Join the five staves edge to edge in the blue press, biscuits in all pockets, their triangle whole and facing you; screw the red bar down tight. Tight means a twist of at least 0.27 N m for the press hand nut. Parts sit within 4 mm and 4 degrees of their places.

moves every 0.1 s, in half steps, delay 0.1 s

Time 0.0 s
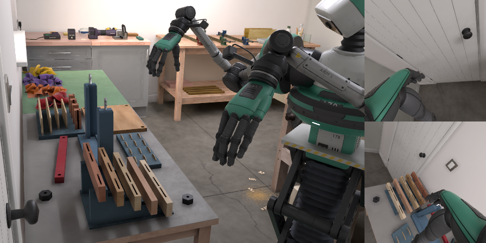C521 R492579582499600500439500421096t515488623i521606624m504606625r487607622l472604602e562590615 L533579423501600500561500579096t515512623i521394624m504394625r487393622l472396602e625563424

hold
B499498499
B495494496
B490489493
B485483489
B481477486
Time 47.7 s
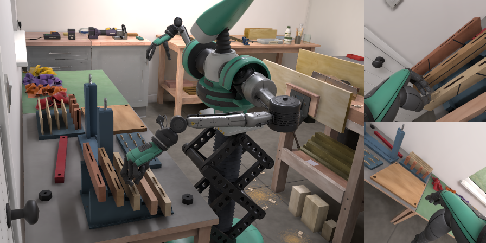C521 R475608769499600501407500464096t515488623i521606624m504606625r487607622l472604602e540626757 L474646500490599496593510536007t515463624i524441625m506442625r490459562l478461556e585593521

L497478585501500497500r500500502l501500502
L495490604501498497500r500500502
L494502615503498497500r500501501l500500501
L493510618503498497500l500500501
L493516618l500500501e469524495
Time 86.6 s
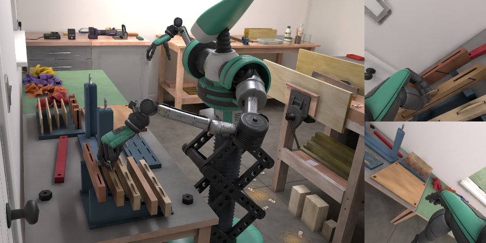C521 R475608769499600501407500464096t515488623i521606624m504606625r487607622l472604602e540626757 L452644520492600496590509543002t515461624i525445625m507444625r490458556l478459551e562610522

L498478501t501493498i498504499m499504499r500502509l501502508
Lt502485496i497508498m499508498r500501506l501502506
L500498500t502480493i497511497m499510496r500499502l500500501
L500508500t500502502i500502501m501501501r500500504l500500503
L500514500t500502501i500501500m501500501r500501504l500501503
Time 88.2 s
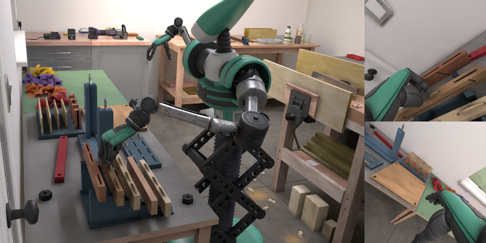C521 R476608769499600501407500464096t515488623i521606624m504606625r487607622l472604602e540626757 L452643520491599496590510543000t515453623i524446626m506447625r490459560l479460554e562609522

L501482502t500513501i500493500m500493500r500499503l500501504
L503464505t500512502i500494500r500500502
L511450524r500500502
L518450549t500502500
L528472580501502497500r500500501
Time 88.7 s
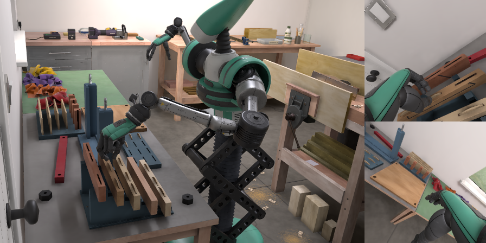C521 R475608769499600501407500464096t515488623i521606624m504606625r487607622l472604602e540626757 L452637522491599496590510543011t515466625i523440626m506440625r490459564l478461559e562607521

L531496600502502495500r500501501
L532520611502500495500
L528530613503500497500
L525540612503500497500
L521542612502502495500
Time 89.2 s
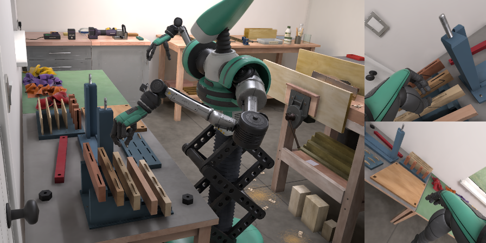C521 R475608769499600501407500464096t515488623i521606624m504606625r487607622l472604602e540626757 L461637548493600497590508543012t515467624i523440626m506440625r490460566l479461559e560611522

L516546611502502495500e456536520
L512546611e448538526
L507546611503502497500e441544534
L500548610e434550544
L492546612503502497500e430548552
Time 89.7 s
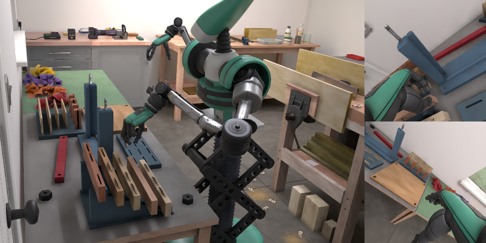C521 R475608769499600501407500464096t515488623i521606624m504606625r487607622l472604602e540626757 L464647573495600498591505542012t515467624i523440626m506440625r490460566l479461559e550619527

L487546610500502496500e427544560
L481544610500502496500e427540567
L475544608501502497500e430538572
L469542609502504499500e434532577
L465542606501504497500e438526580
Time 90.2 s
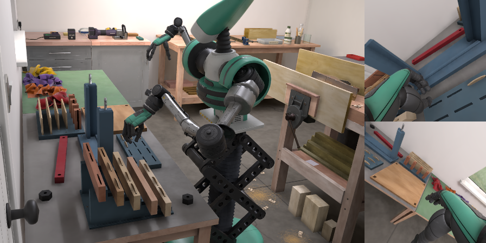C521 R475608769499600501407500464096t515488623i521606624m504606625r487607622l472604602e540626757 L460660604499600499591502541012t515467624i523440626m506440625r490460566l479461559e529631547

L459540603501504497500e443518582
L459540596e451514580
L465538576502502499500
L475534551503502501500
L487534524
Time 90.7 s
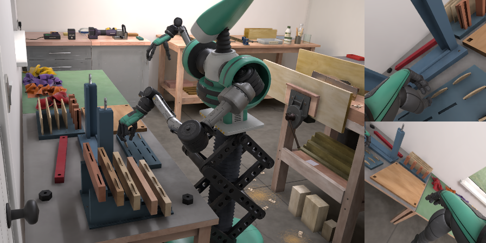C521 R475608769499600501407500464096t515488623i521606624m504606625r487607622l472604602e540626757 L452669625501600499592500538012t515467624i523440626m506440625r490460566l479461559e519634563

L496532506
L500520500
L501508497
hold
hold
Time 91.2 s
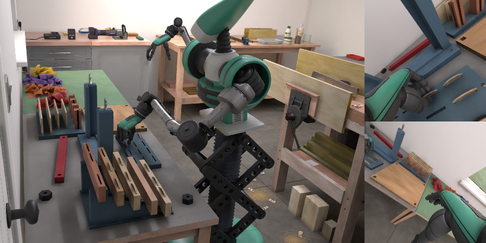C521 R475608769499600501407500464096t515488623i521606624m504606625r487607622l472604602e540626757 L450675629500600500593500538012t515467624i523440626m506440625r490460566l479461559e519636566

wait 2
L497500499499500498500t500498500i500503500m500503500
Lt500495500i500505500m500505500
Li500506500m500505500
Lt500496500i500506500m500506500
Lt500496500i500505500m500506500
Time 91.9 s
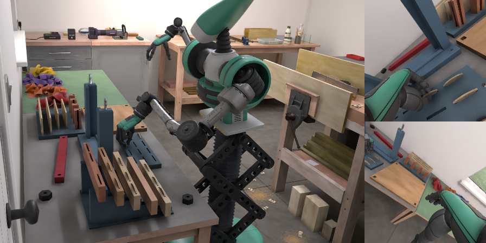C521 R475608769499600501407500464096t515488623i521606624m504606625r487607622l472604602e540626757 L450675628501600500593499538003t515463624i524445626m506445626r490460566l479461559e519636566

Lt500493498i499504498m500503498
Lt502478491i498509495m499508494r500499498l500500498
Lt505466482i496515492m498514491r500500497
L500496500t505464479i496518491m498517489r500500497l501500497
L500482500t505465480i496519491m497518490r500500497
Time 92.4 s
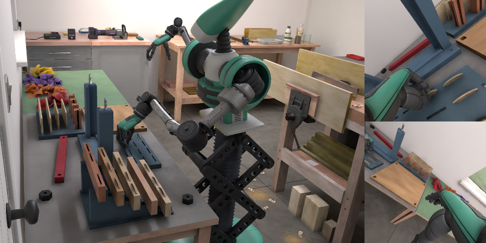C521 R475608769499600501407500464096t515488623i521606624m504606625r487607622l472604602e540626757 L450675628501600500593499538000t515459624i522447625m509447625r490460564l478461557e519636566

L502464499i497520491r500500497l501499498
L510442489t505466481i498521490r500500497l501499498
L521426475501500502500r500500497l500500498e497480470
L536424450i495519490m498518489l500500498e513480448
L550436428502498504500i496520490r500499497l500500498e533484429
